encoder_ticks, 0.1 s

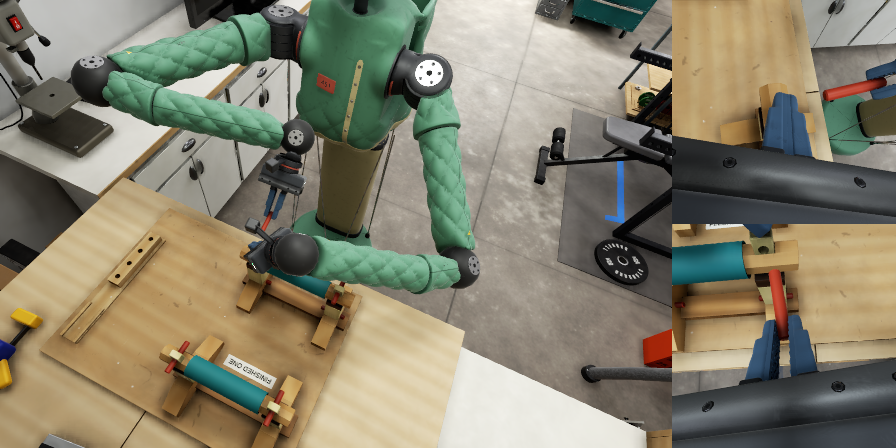R joints 94 29 -95 136 -131 98 97, 606 12 216, 68 -1 -73, 10 -99 11, 11. L joints 58 34 -47 106 -78 88 -44, 718 30 224, -22 -66 -72, -95 32 0, 0. Torso joints 863. Base. Camera 1084 326 1018, -54 -15 -83, -41 91 10
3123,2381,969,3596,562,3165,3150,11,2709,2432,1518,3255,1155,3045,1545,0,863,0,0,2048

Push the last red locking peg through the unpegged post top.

3095,2364,967,3573,502,3176,3223,0,2707,2433,1515,3255,1151,3046,1544,0,863,0,0,2048
